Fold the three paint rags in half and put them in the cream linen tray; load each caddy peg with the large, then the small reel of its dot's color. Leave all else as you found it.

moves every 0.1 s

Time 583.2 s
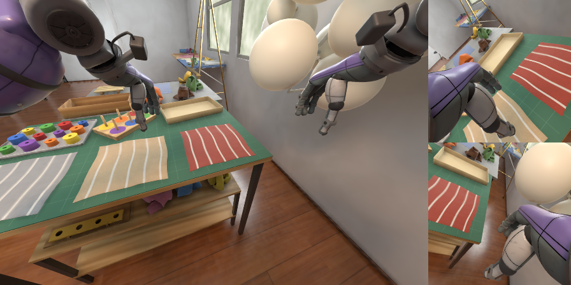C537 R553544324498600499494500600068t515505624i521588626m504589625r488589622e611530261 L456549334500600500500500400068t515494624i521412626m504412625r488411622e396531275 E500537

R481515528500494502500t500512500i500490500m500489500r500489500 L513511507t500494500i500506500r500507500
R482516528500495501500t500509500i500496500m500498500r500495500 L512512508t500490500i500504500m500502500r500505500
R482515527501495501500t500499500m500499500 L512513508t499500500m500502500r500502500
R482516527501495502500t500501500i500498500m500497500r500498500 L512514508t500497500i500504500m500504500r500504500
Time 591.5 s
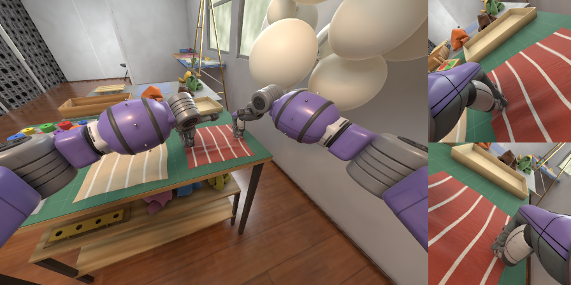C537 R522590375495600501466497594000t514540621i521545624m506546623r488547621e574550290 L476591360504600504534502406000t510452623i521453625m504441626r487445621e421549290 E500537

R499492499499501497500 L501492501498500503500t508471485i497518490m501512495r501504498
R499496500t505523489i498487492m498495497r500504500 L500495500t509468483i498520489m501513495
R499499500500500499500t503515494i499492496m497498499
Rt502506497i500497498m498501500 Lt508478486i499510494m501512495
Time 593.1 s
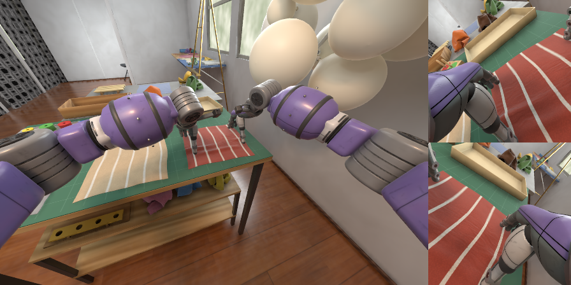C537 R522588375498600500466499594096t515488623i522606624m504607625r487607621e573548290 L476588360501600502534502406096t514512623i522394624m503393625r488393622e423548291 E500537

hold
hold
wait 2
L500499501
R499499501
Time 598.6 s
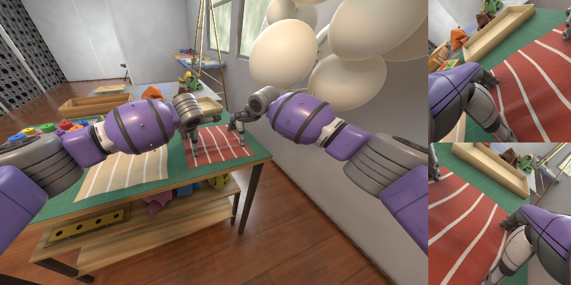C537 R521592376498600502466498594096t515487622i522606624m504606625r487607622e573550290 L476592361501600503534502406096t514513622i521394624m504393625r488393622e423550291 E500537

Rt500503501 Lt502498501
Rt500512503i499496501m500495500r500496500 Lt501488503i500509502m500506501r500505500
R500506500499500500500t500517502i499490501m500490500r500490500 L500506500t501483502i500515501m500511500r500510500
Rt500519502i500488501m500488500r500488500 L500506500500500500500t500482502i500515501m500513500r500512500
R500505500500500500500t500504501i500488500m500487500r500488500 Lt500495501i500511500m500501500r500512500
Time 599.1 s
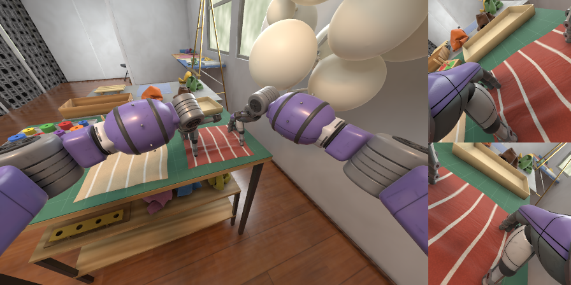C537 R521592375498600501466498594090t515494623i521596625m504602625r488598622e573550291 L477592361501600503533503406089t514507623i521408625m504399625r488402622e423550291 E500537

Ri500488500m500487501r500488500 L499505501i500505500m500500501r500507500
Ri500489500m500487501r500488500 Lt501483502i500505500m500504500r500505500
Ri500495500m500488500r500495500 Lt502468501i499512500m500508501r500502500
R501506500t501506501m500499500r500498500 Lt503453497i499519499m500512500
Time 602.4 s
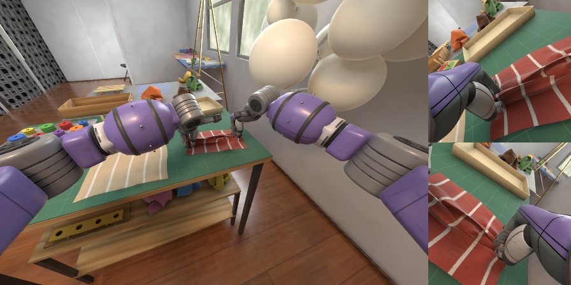C537 R521591375498600502466497594000t512540622i521549625m503554624r487549622e573550290 L477592360501600504534503406000t515455620i523446625m504444622r488447622e423550291 E500537

Rt507529486i497478489m501491496 Lm501505499r500501500
Rm502490496 Lt504475487i496521490r500502500
Rt507530485 Li497522490m500505498
Ri496477488 Lm500506498
Rt507531484m500489495
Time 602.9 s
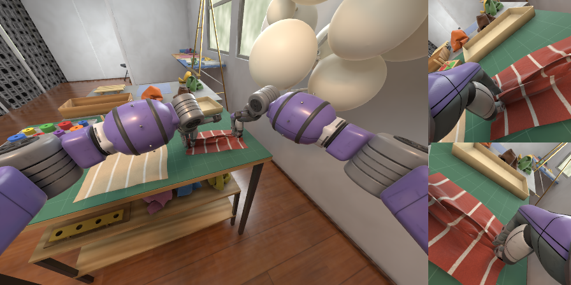C537 R521591376498600502466497594000t513540622i522549625m505553624r487547622e573550290 L477592360501600504533503406000t514455621i522446626m504445623r488449622e422550291 E500537

Lt505474486i497523489r500501500
hold
R501503498499500501500 L499502498t505473486
R502501497498501501500 L500501496498499500500m501506497
R503501495498501501500 L501500493498499499500r500501500
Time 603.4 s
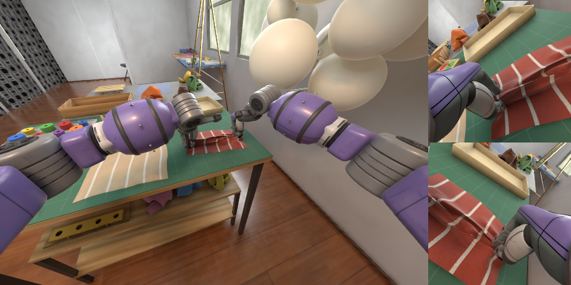C537 R522591374497600501466498594000t512541622i522549625m505553625r487547622e574550290 L477591359502600503534502406000t515455622i522446626m504444624r488450622e422550291 E500537

R504501493498501501500 L502500490t505473485i497524489m500507497
R504501491 L503500488
R505501490499500500500 L504500488499500500500
R505501490 L504500487i498525489m501507497r500501500
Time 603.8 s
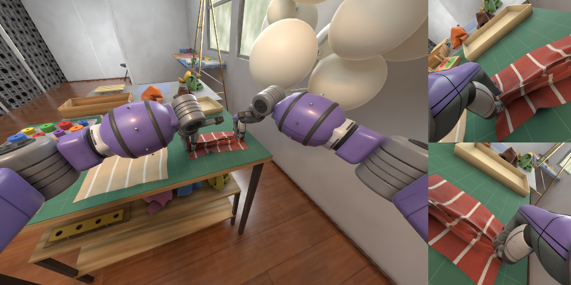C537 R523591371496600500467499594000t512541622i522549625m505553625r487547622e577550288 L479591354502600502534501406000t514455622i521446626m503445624r488450622e421551290 E500537

R504501490499500500500 L504501487t506472485
R504501490 L505501487i498525488
R505501489 L505501486i498526488m501508496
R505501489 L505501486499500500500t506471484r500501500
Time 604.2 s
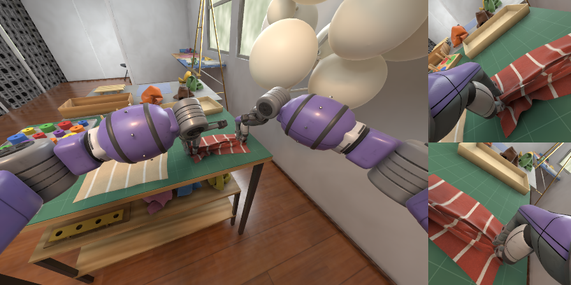C537 R525591366496600500466499594000t512541622i522549625m505553625r487547622e582551286 L480591348502600502534501406000t514455622i521446627m504445624r488451622e420552290 E500537

R504501489499500500500 L505501486
R504501489 L505501485e499498500
R505501489 L505501485
R505501489 L505501485
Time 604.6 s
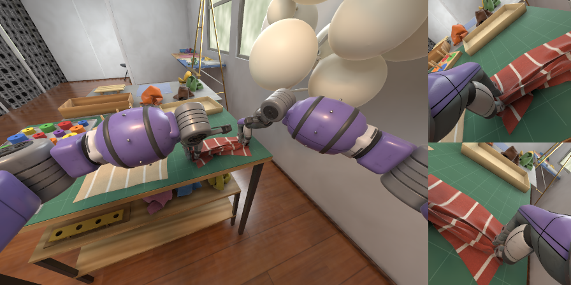C537 R527591361496600499466500594000t512541622i522549625m505553625r487547622e586551283 L483591342502600501534501406000t514455622i521446627m504445624r488452622e420551290 E500537

R505501489 L505501485
R505501488 L505501485
R505501488 L505500485
R505501488 L506500484
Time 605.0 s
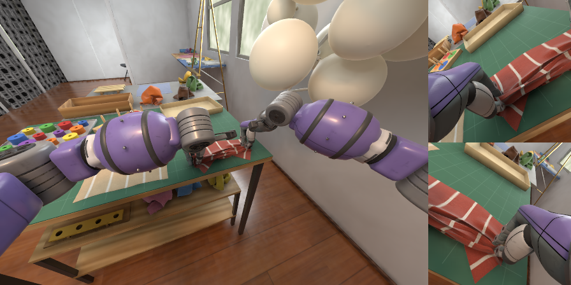C537 R528591357496600499466500594000t512541622i522549625m505553625r487547622e591551280 L485591336502600501534501406000t514455622i521446627m504445624r488452622e420553289 E500537

R505501488499500499500 L506501485
R505501488 L505501486
R504501490 L504500488499500500500
R503501493 L503500490
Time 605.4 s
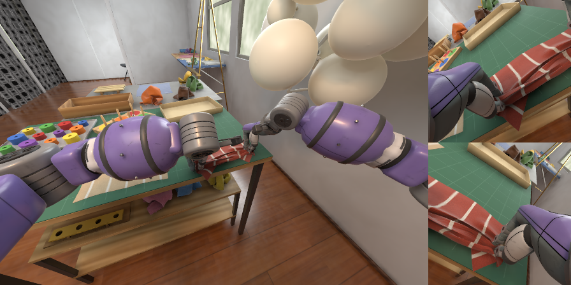C537 R530591351497600498466500594000t512541622i522549625m505553625r487547622e594551278 L487591329503600501534500406000t514455622i521446627m504445624r488452622e421554289 E500537

R502501495 L502501493
L501501497
R501501499
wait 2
R501501499
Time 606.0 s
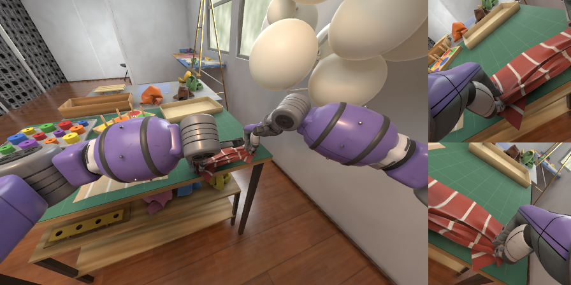C537 R530591350497600498466501594000t512541622i522549625m505553625r487547622e595551277 L487591328502600501534500406000t514455622i521446627m504445624r488452622e421554289 E500537

R502500497 L500500499
R503500495
R503500494 L501499498
R503499492500500501500 L501499498500500499500
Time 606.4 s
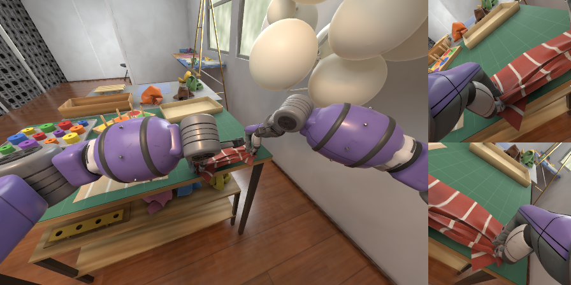C537 R531591348497600498466501594000t512541622i522549625m505553625r487547622e597551276 L488591328502600501534500406000t514455622i521446627m504445624r488452622e422554289 E500537

R504499491 L501499498e498496500
R504499491 L500499498e498494501
R503499492 L500499498501501500500e498493501
R502499495 L500499498e498492501
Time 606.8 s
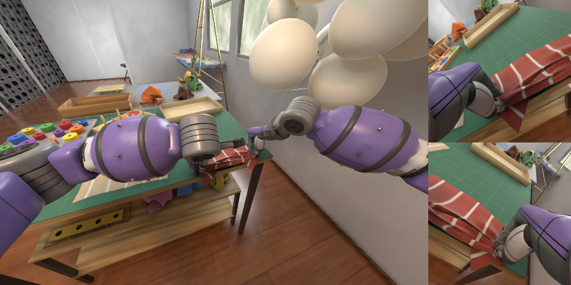C537 R533590344496600498466500594000t512541622i522549625m505553625r487547622e599551273 L488590327503600501534500406000t514455622i521446627m504445624r488452622e421552290 E500537

R501499497 Le499492501
hold
L500500500
R500500500
hold
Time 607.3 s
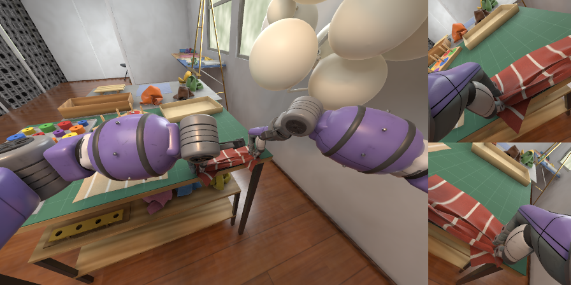C537 R533590343496600498466500594000t512541622i522549625m505553625r487547621e600551272 L488590326503600501533500406000t514455622i521446627m504445624r488452622e420550290 E500537

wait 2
R500500501 L500500501 B499500500
R500500502 L500500502 B498499500
R500500503 L499500503 B496498501
R500500505 L499500505 B495498502
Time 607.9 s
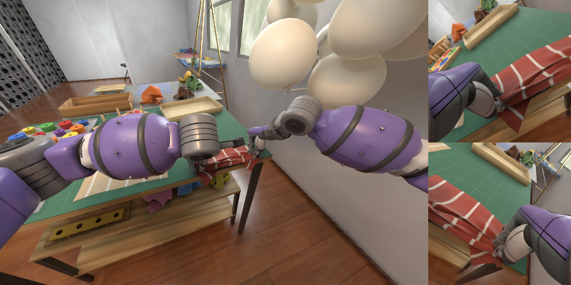C537 R533590344496600498466500594000t512541622i522549625m505553625r487547621e600551273 L488590327503600501533500406000t514455622i521446627m504445624r488452622e420550290 E500537

R499500506 L498500507 B494497502
R498500507 L498500508 B493497501
R499500508501501500500 L498500509 B491496502
R499499509 L498500509500501500500 B490496502
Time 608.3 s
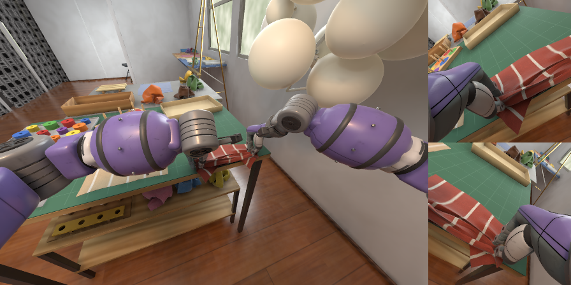C537 R532590348496600499467500594000t512541622i522549625m505553625r487547621e598551275 L487590331503600501533500406000t514455622i521446627m504445624r488452622e420550291 E500537

R498499510 L498500510 B489496503
R498500512 L497500512 B488495503
R498500512500501500500 L497500513 B487494503
R498500512 L498499513500501500500 B487494503
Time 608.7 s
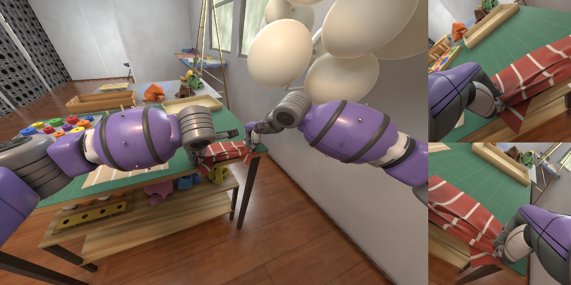C537 R531590353496600499468500595000t512541622i522549625m505553625r487547621e594551278 L486590336503600501532500405000t514455622i521446627m504445624r488452622e420550291 E500537

R498500513 L498500514 B486494503
R497501514 L497500515e499496500 B485494504
R498500514500501500500 L497500515e501495501 B485494504
R498500514 L497500515501501500500 B485494504
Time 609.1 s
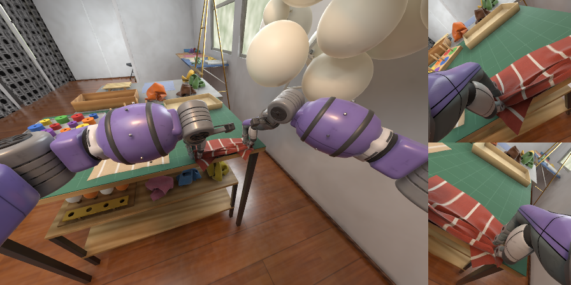C537 R530590359496600498469500595000t512541622i522549625m505553625r487547621e590551281 L485590343503600501531500405000t514455622i521446627m504445624r488452622e421548291 E500537

R498500514 L497501515 B485494503
R498500514501501500500 L497500515 B485494503
R498500514 L497499515 B485493504
R498500514 L497500515500501500500 B485493504
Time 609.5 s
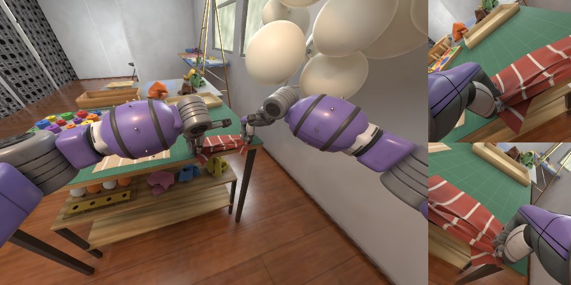C537 R529590365496600499470500595000t512541622i522549625m505553625r487547621e586551284 L484590350503600501530500405000t514455622i521446627m504445624r488452622e422548292 E500537

R498500514500501500500 L497500515 B486494503
R498500513 L497500514 B486495503
R498500512 L498500512 B487495503
R498500511 L498500512500501500500 B488495503
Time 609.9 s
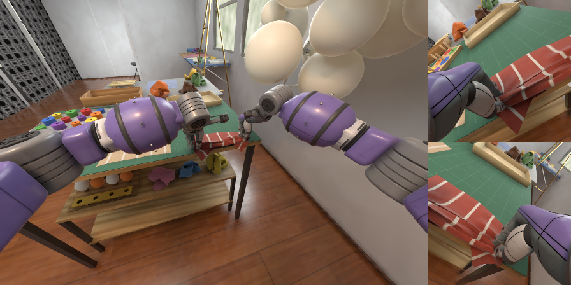C537 R528590371496600499470500595000t512541622i522549625m505553625r487547621e581550287 L483590356503600501530500404000t514455622i521446627m504445624r488452622e424548292 E500537

R499500511 L498500511 B489495503
R499500510500501500500 L498500510 B490495503
R499500508 L498500509 B491496502
R499500508 L499500508 B492497502
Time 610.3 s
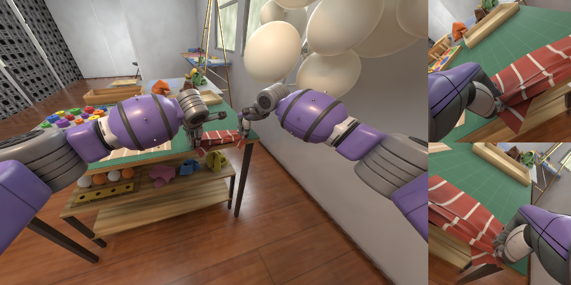C537 R528590375496600498471500596000t512541622i522549625m505553625r487547621e577549289 L482590360503600501529500404000t514455622i521446627m504445624r488452622e425548293 E500537

R499500507 L499500507 B493497501
R499500505 L499501506 B495498501
R500500503 L499501504 B496498501
R499500503 L499500502
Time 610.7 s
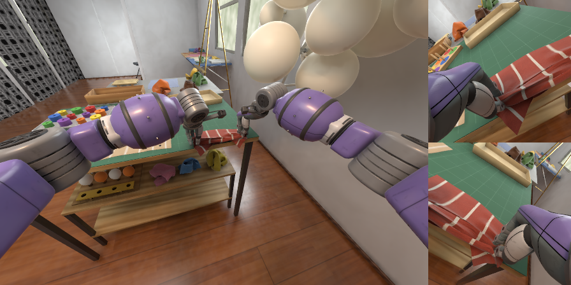C537 R528590377496600499471500596000t512541622i522549625m505553625r487547621e574549290 L482590362503600501529500404000t514455622i521446627m504445624r488452622e426548293 E500537

L499500501 B499499500
L500500501500501500500
hold
hold
R500500500
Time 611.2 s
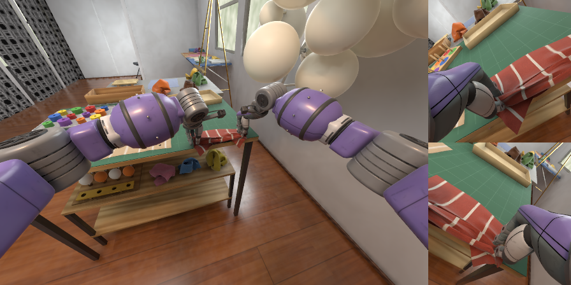C537 R527590377496600499471500596000t512541622i522549625m505553625r487547621e574549290 L482590362503600501528500404000t514455622i521446627m504445624r488452622e426548292 E500537

Lt505475487i498522490m501506497r500498500
Lt503493496i499507496m500497499r499489501
Lt501516502i500488500m500487501r499476502
Lt501524502i500483500m500485501r500483500
Lt502527503i500481499m500486501
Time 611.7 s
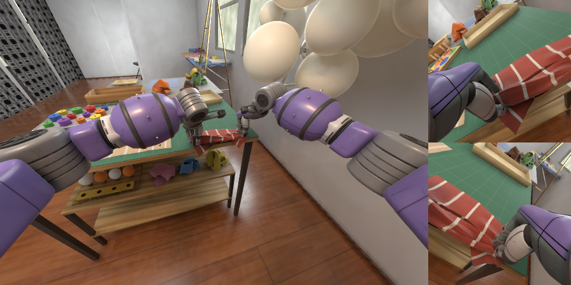C537 R527590377496600499471500596000t512541622i522549625m505553625r487547621e574549290 L482590362503600501528500404016t515466623i521437626m504434625r487433623e426548292 E500537

Lt500514501i500490499m500493501r501494498
Lt500504500m500498500r500495499
hold
hold
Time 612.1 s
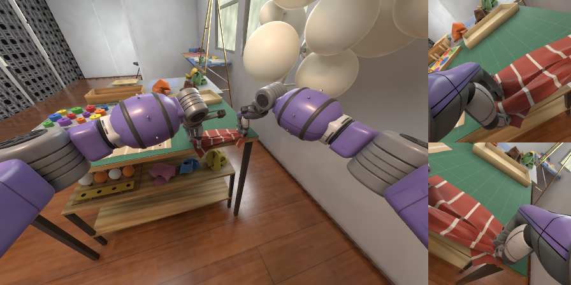C537 R527590377496600499471500596000t512541622i522549625m505553625r487547621e574549290 L482590362503600501528500404037t515479624i521427625m504428625r487428621e426548292 E500537

Li500501500
hold
hold
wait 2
L500494500
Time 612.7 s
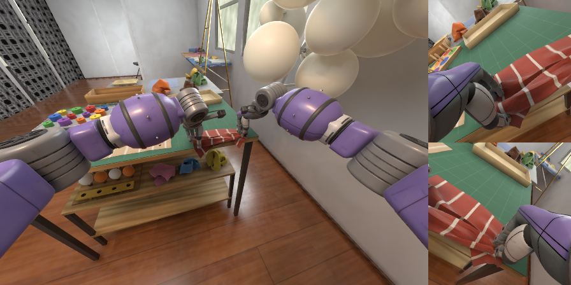C537 R527590377496600499471500596000t512541622i522549625m505553625r487547621e574549290 L482590362503600501528500404036t515479624i521428625m504428625r487427621e426548293 E500537

L500486500501501501500
L499478499503502503500
L498474499504502503500
L499477499504501503500
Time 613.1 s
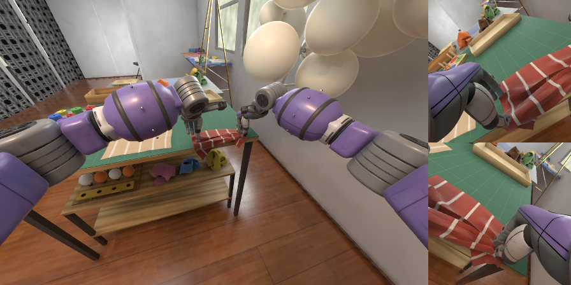C537 R527590377496600499471500596000t512541622i522549625m505553625r487547621e574549290 L481582362500600504526504404036t515479624i521428625m504428625r487427621e426544293 E500537

L500482498506502503500
L502490495508502503500
L502497493509502503500
L503501490510502502500e491501497
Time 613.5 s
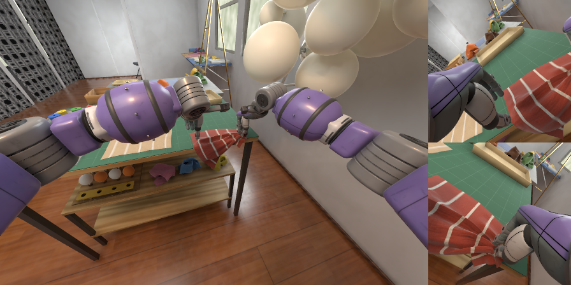C537 R527590377496600499471500596000t512541622i522549625m505553625r487547621e574549290 L482577360496598518522518404036t515479624i521428625m504428625r487427621e423543292 E500537

L504502487511502502500
L505501486512502503500
L506501484513502503500
L506501484512502503500
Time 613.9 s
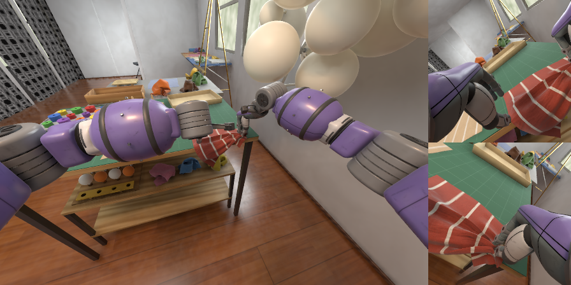C537 R527590377496600499471500596000t512541622i522549625m505553625r487547621e574549290 L484577355493594534519535408036t515479624i521428625m504428625r487427621e420544291 E500537

L505501485512502503500
L505503486512502502500
L504505488512502502500
L504509490511501502500
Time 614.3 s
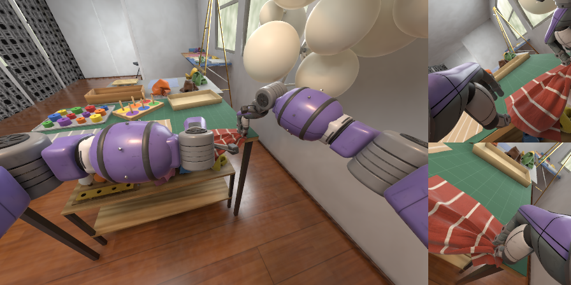C537 R527590377496600499471500596000t512541622i522549625m505553625r487547621e574549290 L486577350492586551515552416036t515479624i521428625m504428625r487427621e419548290 E500537

L504513490511501502500e505508500
L505518489512501503500
L505519490511501502500
L504520491510501501500
